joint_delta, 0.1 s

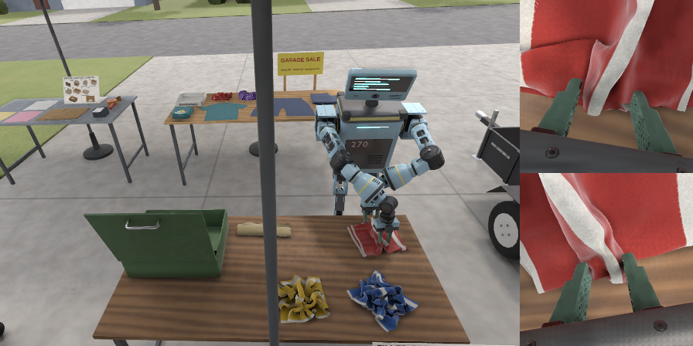R joints 94 -5 -119 48 -83 58 49, 575 4 61, 16 2 -99, -10 99 0, 34. L joints 97 3 -121 94 -111 62 105, 407 -18 48, 22 2 -98, 7 -100 -1, 50. Torso joints 504. Base. Camera 1730 -520 1265, -83 -6 -56, -4 100 -5

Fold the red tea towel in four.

R500500500500500500500517
